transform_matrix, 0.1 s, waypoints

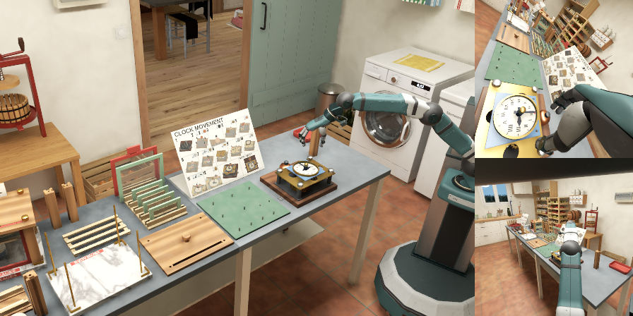R 419 -626 209, 0 0 -100, 48 -88 0, 60, tips 15 9 125, 21 84 125, 4 84 125. Base. Camera 2038 14 1186, -72 -46 -53, -55 83 3
matrix: 0.876 0.482 -0.003 0.419 0.482 -0.876 0.001 -0.626 -0.003 -0.002 -1.000 0.209; gripper: 0.060; thumb: 0.015 0.009 0.125; index: 0.021 0.084 0.125; middle: 0.004 0.084 0.125
base: 0.000 0.000 0.000

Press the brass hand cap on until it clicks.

done
